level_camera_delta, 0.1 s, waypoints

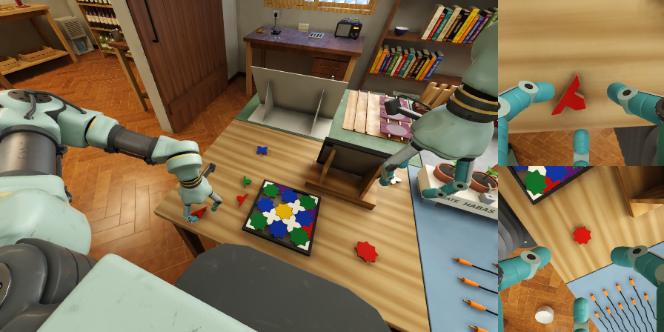R 311 299 244, 0 100 1, 99 0 14, 67, tips 0 -42 147, 36 21 147, -36 21 147. L -155 564 329, 1 100 1, 100 -1 3, 60, tips 0 38 146, 33 -19 146, -33 -19 146. Base. Head 23 47. Camera 605, 0 74 68, 100 0 0

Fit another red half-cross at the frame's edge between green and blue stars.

R500500500500500500499t500500500i500500500m500500500 L488509501500504501501t500500500i500500500m501500500 B500500501 E499500
